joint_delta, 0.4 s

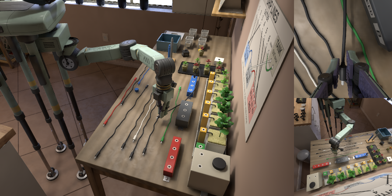R joints 6 101 83 64 82 101 -113, 718 -395 57, -1 -1 -100, 66 -75 0, 11. Torso joints 586. Base. Camera 610 -1104 724, 4 78 -63, 100 -6 -1

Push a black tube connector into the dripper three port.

R582600605450622553569489 B500500500
